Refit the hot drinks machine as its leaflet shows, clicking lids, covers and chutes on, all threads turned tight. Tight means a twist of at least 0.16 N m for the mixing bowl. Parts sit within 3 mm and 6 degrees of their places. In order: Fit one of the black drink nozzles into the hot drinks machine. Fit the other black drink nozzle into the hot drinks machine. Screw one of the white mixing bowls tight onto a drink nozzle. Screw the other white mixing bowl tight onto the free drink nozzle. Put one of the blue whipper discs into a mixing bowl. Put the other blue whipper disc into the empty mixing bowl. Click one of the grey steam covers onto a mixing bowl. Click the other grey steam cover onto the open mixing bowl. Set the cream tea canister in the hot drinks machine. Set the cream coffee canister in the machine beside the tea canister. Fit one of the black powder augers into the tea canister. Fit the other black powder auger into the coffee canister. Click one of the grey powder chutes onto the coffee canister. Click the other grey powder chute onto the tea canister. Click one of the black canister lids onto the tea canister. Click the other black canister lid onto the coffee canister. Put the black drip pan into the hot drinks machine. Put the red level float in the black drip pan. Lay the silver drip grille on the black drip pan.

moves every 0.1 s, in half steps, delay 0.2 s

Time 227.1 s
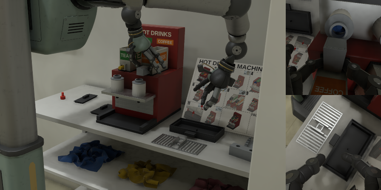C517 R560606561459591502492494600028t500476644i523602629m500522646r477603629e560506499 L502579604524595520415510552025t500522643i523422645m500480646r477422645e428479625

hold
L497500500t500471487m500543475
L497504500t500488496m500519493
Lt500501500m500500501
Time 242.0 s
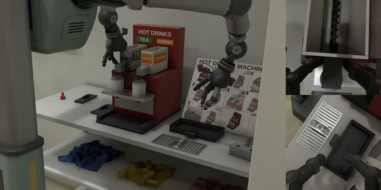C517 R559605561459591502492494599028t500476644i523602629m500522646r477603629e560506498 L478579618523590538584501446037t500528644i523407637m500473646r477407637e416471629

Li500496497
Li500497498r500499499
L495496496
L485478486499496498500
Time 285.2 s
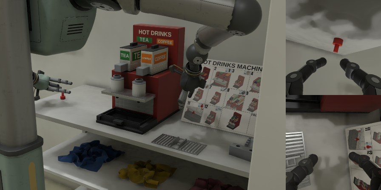C517 R543606572495589546553463577057t500462645i523603629m500536647r477602629e559514470 L390625671547554570412519544024t500521645i523398630m500480646r477398629e323518617

L520524533
L519522531
L517522530
L514518525
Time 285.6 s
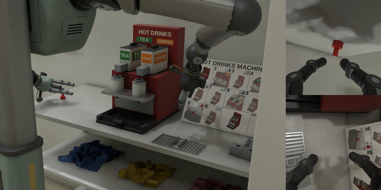C517 R543606572495589546553463577057t500462645i523603629m500536647r477602629e559514471 L392629676547554570412519544024t500521645i523398630m500480646r477398629e327521619

L508510514
hold
hold
Lt500498500m500501500
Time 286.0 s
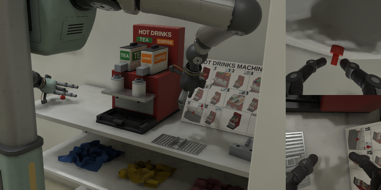C517 R543606572495589546553463577057t500462645i523603629m500536647r477602629e559514470 L396633682547554570412519544024t500521645i523398630m500480646r477398629e331525621

Lt500495500m500505500
hold
Lt500495500
Lt500495500m500505500
Lt500495500m500505500
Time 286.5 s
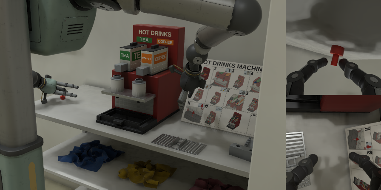C517 R543606572495589546553463577057t500462645i523603629m500536647r477602629e559514470 L396633682547554570412519544018t500518645i523398630m500483646r477398629e331525621

Lt500495500
Lt500497500m500502500
Lt500492497i500502502m500512495r500502502
Lt500485492i500506505m500525487r500506505
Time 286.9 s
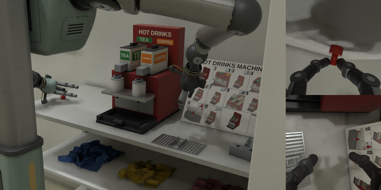C517 R543606572495589546553463577057t500462645i523603629m500536647r477602629e559514470 L395633682547554570412519544010t500514645i523398630m500487647r477398629e331525621

Lt500479488m500534480
Li500506505m500532481r500506505
Lt500479489i500506505m500532481r500506505
Li500507505r500507505
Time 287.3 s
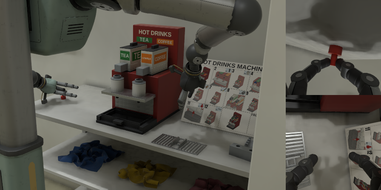C517 R543606572495589546553463577057t500462645i523603629m500536647r477602629e559514470 L395633682547554570412519544006t500512644i523402633m500488646r477402633e331525621

Lr500507505
hold
Li500505503m500533481r500506503
L500494497i500506504
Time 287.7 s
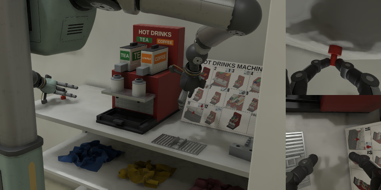C517 R543606572495589546553463577057t500462645i523603629m500536647r477602629e559514470 L395633682547554570412519544005t500511644i523409639m500488646r477409639e331525621

L502470493500502500500
L508450481500504500500i500504502r500506503
L526456445498512501500i500501500r500506503
L545474411498520501500
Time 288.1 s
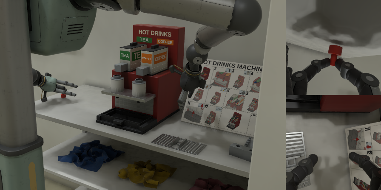C517 R543606572495589546553463577057t500462645i523603629m500536647r477602629e559514470 L396629681548554570413519545005t500511644i523415642m500488646r477415642e329523621

L553484395498524501500t500480490i500502501r500504502e497496500
L554488389498526501500
L556488392500524500500i500504502
L557490389498524501500
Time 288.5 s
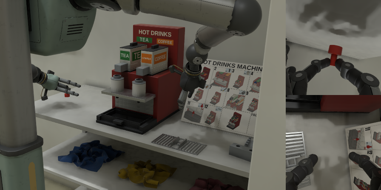C517 R543606572495589546553463577057t500462645i523603629m500536647r477602629e559514470 L406623662556555561420519557005t500511644i523417643m500488646r477421645e325519619

L558490388498524501500
L560490390500522500500
L561490391500518497500i500502500
L563488395500516497500
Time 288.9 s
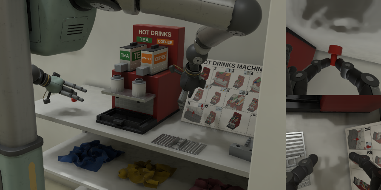C517 R543606572495589546553463577057t500462645i523603629m500536647r477602629e559514470 L419621638566557550431518570005t500512644i523420644m500489646r477422645e326522619

L566490395500516497500
L569490395502516499500
L572490400502512499500
L580488407500510497500
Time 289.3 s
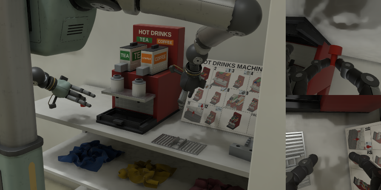C517 R543606572495589546553463577057t500462645i523603629m500536647r477602629e559514470 L434619615572555541441519578005t500512644i523422645m500489646r477422645e333532620

L589490415500508497500e582576489
L596490425e594578482
L600492430e597578472
L597492439e594566469
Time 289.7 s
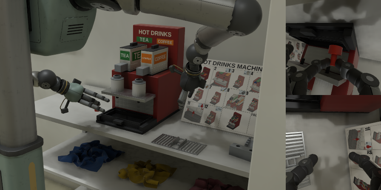C517 R543606572495589546553463576057t500462645i523603629m500536647r477602629e559514470 L456617593576554536447519582005t500512644i523422644m500489646r477422645e352552617

L573502465
L545512493
L519510506
hold
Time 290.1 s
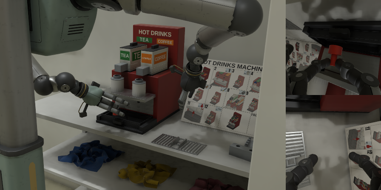C517 R543606572495589546553463576057t500462645i523603629m500536647r477602629e559514470 L473618585576554537446519582005t500512644i523422644m500489646r477422645e367562612

hold
hold
L504506515503500490500
L508516531505500484500
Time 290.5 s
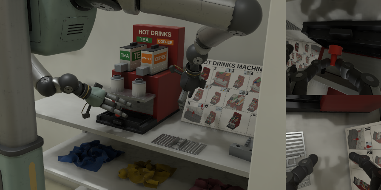C517 R543606572495589546553463577057t500462645i523603629m500536647r477602629e559514470 L473618586576554536447519582005t500512644i523422644m500489646r477422645e368562612

R498498501 L509520538507500480500
L508516537504500479500
L510516533502500483500
L512514529500500487500
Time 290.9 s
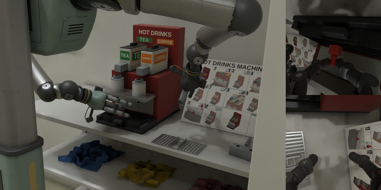C517 R543606572495589546553463577057t500462645i523603629m500536647r477602629e559514471 L476622594582542539449523583005t500512644i523422644m500489646r477422645e367562612

L512512526498500491500e512498506
L510512523497500492500e512496506
L505512514
L501510504
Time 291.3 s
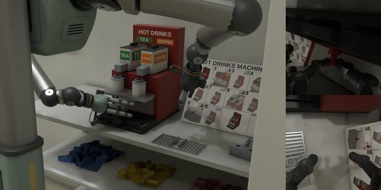C517 R543606572495589546553463576057t500462645i523603629m500536647r477602629e559514471 L479625600585535538451528583005t500512644i523422644m500489646r477422645e368561613

L499506498
L502500496
L503500498
L504500499
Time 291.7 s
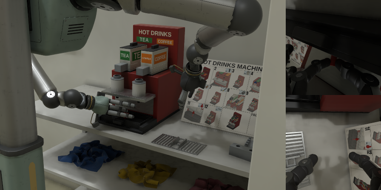C517 R543606572495589546553463576057t500462645i523603629m500536647r477602629e559514471 L479626600585535538451528583005t500512644i523422644m500489646r477422645e369562613

L503498498
L503498498501500502500
L503498498503500510500
L506496498506500521500
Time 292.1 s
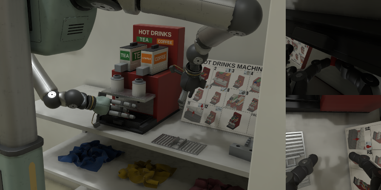C517 R543606572495589546553463577057t500462645i523603629m500536647r477602629e559514471 L481627600585536538451528583005t500512644i523422644m500489646r477422645e370562612

L506498498508500527500
L506500498506500528500
L503500500503500518500
L500498500502500506500
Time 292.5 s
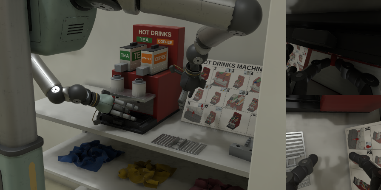C517 R543606572495589546553463577057t500462645i523603629m500536647r477602629e559514471 L482627600577549540447515584005t500512644i523422644m500489646r477422645e372560614

hold
hold
L497504500t500485493m500526487
L497508500t500495498m500509497
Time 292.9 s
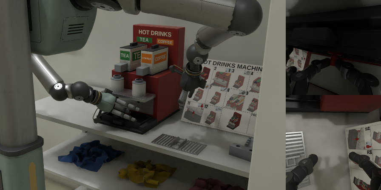C517 R543606572495589546553463577057t500462645i523603629m500536647r477602629e559514471 L482627600576551541447513584005t500512644i523422644m500489646r477422645e373560615

L499508498t500501500m500500501
Lm500499500
hold
L496504498t500501500m500500499
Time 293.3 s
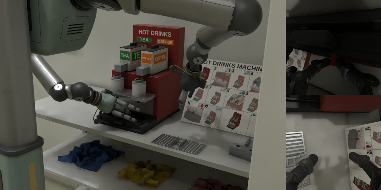C517 R543606572495589546553463576057t500462645i523603629m500536647r477602629e559514471 L482627600576550541447514583008t500513645i523421644m500487647r477422645e373560615

Lt500503500i500499499m500498499r500498499
Lt500505500i500498499m500496499
hold
Lm500498500
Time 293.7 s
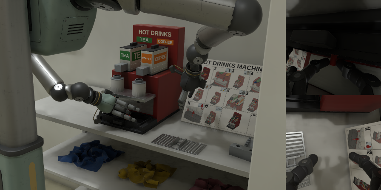C517 R543606572495589546553463577057t500462645i523603629m500536647r477602629e559514471 L482628600576550540447514583013t500516645i523421644m500485646r477421645e373560615

Lt500501499
hold
Lm500501500
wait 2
L498494497
L498488497e504494509
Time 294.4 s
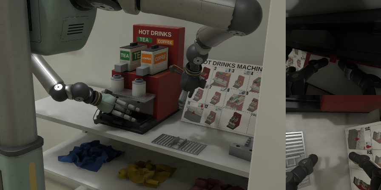C517 R543606572495589546553463577057t500462645i523603629m500536647r477602629e559514471 L482628600576550541447514583017t500518644i523420643m500483646r477421644e373560615

L498490497i500498500
Li500498499r500499499
L497496500t500501501i500490495m500499500r500488493
Li500485491r500484491
